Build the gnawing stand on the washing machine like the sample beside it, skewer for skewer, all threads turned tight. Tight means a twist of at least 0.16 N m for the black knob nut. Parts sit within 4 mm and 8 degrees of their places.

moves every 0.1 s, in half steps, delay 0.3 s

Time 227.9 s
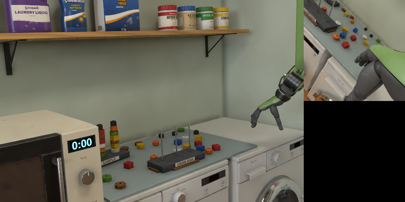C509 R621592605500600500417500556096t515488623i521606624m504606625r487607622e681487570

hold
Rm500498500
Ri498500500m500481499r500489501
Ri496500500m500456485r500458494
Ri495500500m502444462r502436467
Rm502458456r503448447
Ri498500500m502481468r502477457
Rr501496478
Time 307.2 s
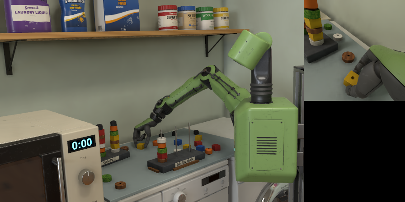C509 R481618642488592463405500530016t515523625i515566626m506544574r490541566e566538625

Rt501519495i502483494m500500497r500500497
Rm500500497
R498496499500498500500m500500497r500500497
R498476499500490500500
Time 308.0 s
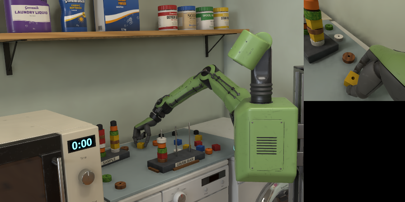C509 R481616642490592463404500527014t514525624i515564625m506544568r490541559e566538625

R514446404492458501500
R518446399494458500500
R522446398494458500500
R528446397497460500500
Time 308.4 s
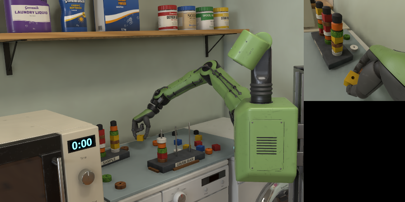C509 R482604631498591458400500504014t515525624i516565626m506544565r490542557e567532623

R532444398499462502500
R538444401500464500500
R542446405503466500500
R542452415504470501500
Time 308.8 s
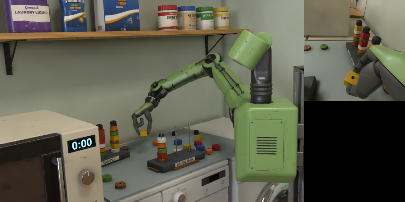C509 R487592609511590457404499474014t515525624i516565626m506544563r490542556e568524619

R540458429506476502500
R534468448503482503500
R527478462502488501500
R514490480502494501500
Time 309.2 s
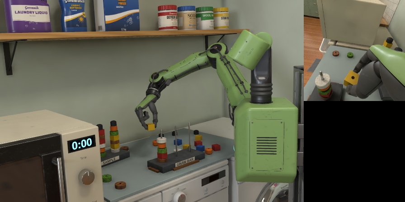C509 R495581589521591464413500450014t515525624i516565626m506544563r490542556e572513613

hold
R500500500
R502500501498500499500
hold
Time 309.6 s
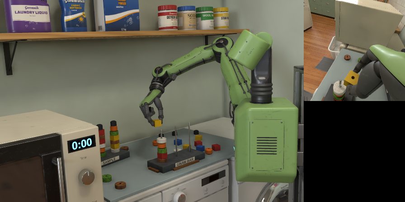C509 R501576581523592469419500442014t515525624i516565626m506544563r490542556e576508609

hold
R507502485500496500500
R516504472500494500500
R518504470500494500500
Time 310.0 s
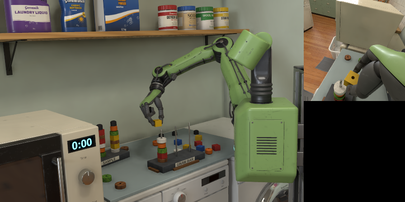C509 R501576581523592468419500441014t515525624i516565626m506544563r490542556e576508609

R515504476500496500500
R508504488t503517496i502482494m500501500r500501500
R503506497500498500500
R500508500
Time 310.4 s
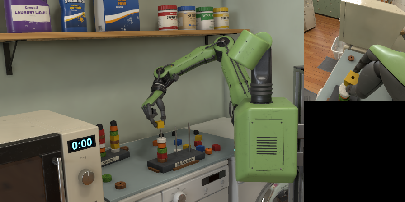C509 R504577576524592469421500439014t515525624i516565626m506544563r490542556e577507609

R500508500500498500500
R501508498
R501508498
R500506500
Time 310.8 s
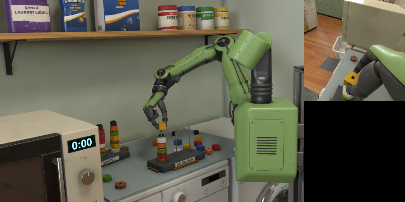C509 R505578575524592469422500438015t516525624i515565625m506545563r490543556e577507608

hold
hold
hold
R500516500500496500500
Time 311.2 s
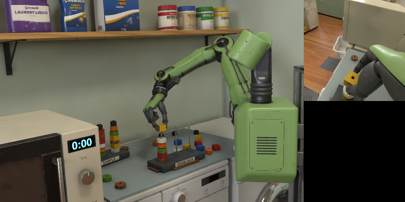C509 R505579575525592470422500437015t516525624i515565625m506545563r490543556e576508609

R501534498500494500500
R498536499500494500500
R498528499502496501500e488506505
R500516497505494504500
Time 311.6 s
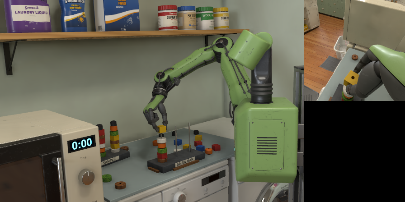C509 R505582575525592470423500436015t516525624i515565625m506545563r490543556e576508609

R503504497506490505500
R501496498508488507500
R501500496508488507500
R500500497506490508500
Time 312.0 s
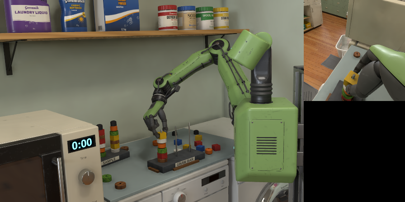C509 R505587575525593472426500433015t516525624i515565625m506545563r490543556e573510610

R501500498503492505500
R501500498503496503500
R500500500
hold
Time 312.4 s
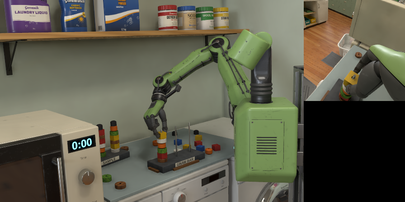C509 R505587574522595479432500426015t516525624i515565625m506545563r490543556e572508608

hold
Rt501513497i502486496
Rt500505499i500495499
Rt500499500i500501500
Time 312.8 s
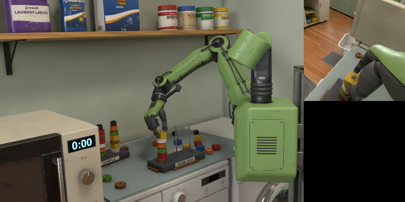C509 R505587574521596481433500426015t516525624i515565625m506545563r490543556e572507608

R500498500t500498500i500502500
R500480500500502500500t500497500i500503500
R500460500500506500500t500496500i500504500
R496458507497510500500t500489500i500513500m500499505r500498504
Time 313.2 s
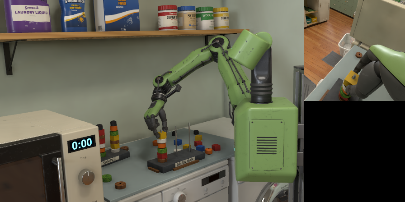C509 R505587574522596481433500426017t516524624i515566626m506545563r490543556e572507608

R491470516493512499500i500513500m500498507r500499505
R484492534485516495500m500498508r500499505
R477512554480520493500m500500506r500499506
R477534575474524491500t499500500m500501504
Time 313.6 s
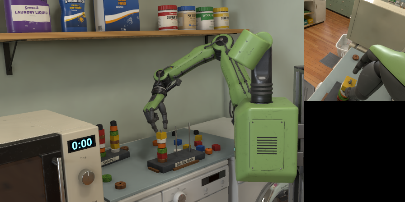C509 R504580575520595478429499429028t516517624i515575626m506544565r490542558e575506607

R481548589471528488500r500499504
R487552595472530489500
R494548587477530490500m500500501
R498538570482526493500
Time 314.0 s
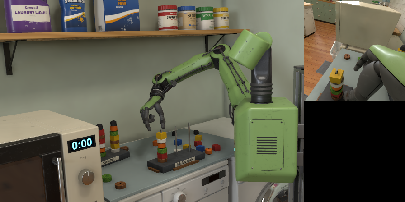C509 R500583588521589459419492442035t515512624i515581626m506544573r490541564e575516615

R500526550491518495500
R500514524497508497500
hold
R498500499
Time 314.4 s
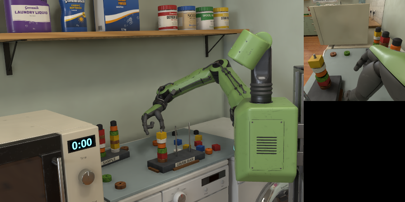C509 R499593605516579441408490462035t515513624i515581626m506544574r490541566e577532625

hold
hold
B500500507
B500500519
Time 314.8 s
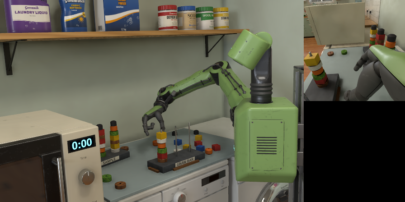C509 R499594606515579440407490464035t515513624i515581626m506544574r490541566e577534626

B500500533
R497500497 B500500545
B500500556
B500500565
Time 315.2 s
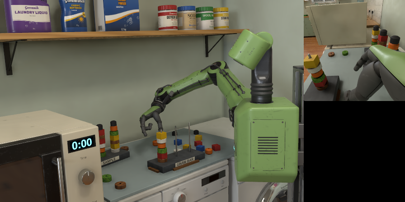C509 R495594603517579441409490461035t515513624i515581626m506544574r490541566e574534625

R500498497 B500500571
B500500574
R500500497 B500500575
B500500574
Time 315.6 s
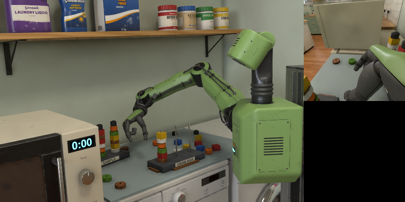C509 R479594584527579445417490445035t515513624i515581626m506544574r490541566e555534620

B500500570
B500500564
B500500555
B500500545
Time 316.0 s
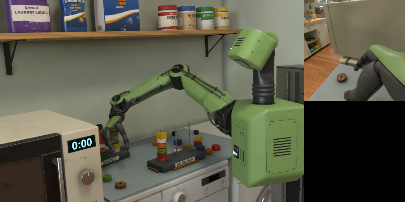C509 R464594556539579452431490428035t515513624i515581626m506544574r490541566e529534608

B500500532
R500500503 B500500519
hold
hold
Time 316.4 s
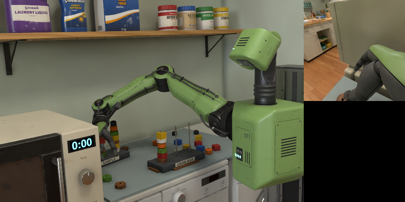C509 R457594534546579459443491418035t515513624i515581626m506544574r490541566e512534596

hold
hold
hold
R483488520498508499500
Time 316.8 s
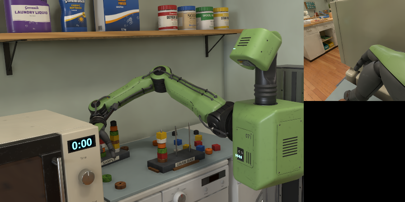C509 R456594532547579460445490417035t515513624i515581626m506544574r490541566e509534593

R464476542497518495500
R450466565495528493500
R442458580497532492500
R439450590497536492500
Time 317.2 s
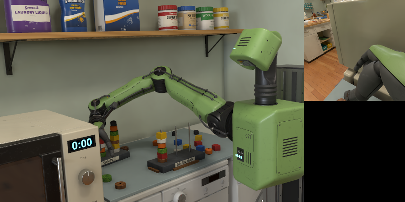C509 R453592535546578457441490420035t515513624i515581626m506544574r490541566e509535593

R440446591498540493500
R444446596500540494500
R448450600500542494500
R453460607500544494500
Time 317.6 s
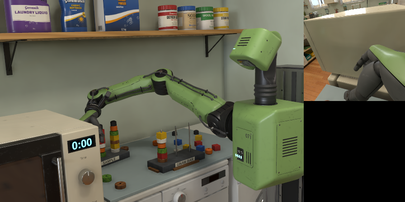C509 R440582552538574444423492437035t515513624i515581626m506544574r490541566e510537596

R457472611501546496500
R463492605500546497500
R465512596500544497500
R464536588503542497500
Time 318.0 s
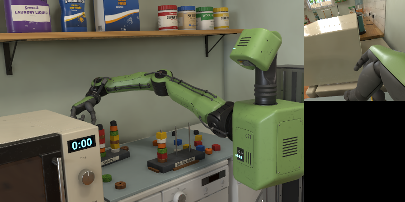C509 R429572574521572434406495465035t515513624i515581626m506544574r490541566e510538596

R465556581503542497500
R467576575503542497500
R474590570503542497500
R479592561503538497500
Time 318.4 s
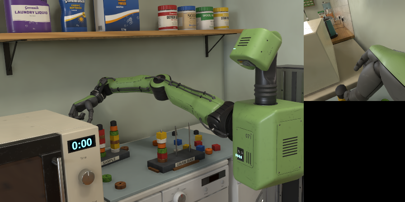C509 R421577595500572431400498498035t515513624i515581626m506544574r490541566e509543597

R485584548504532498500
R490566536504526498500
R493548526503518500500
R497526513503510500500
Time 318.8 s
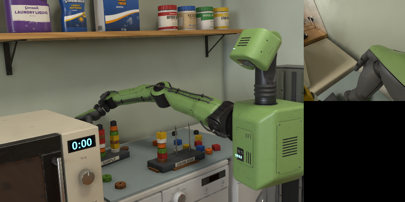C509 R415595609482573434404500527035t515513624i515581626m506544574r490541566e510551600

hold
hold
hold
hold
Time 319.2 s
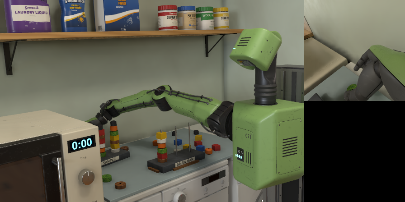C509 R414604614475574438407500537035t515513624i515581626m506544574r490541566e512555602

hold
hold
R501498498
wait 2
R500500500
R500510500e500510500
R501524498e500524500
R500530500e500532500
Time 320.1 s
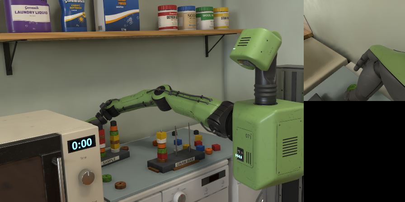C509 R414604614475574438407500537035t515513624i515581626m506544574r490541566e511555602

R500524500e500528500
hold
R501500498
hold
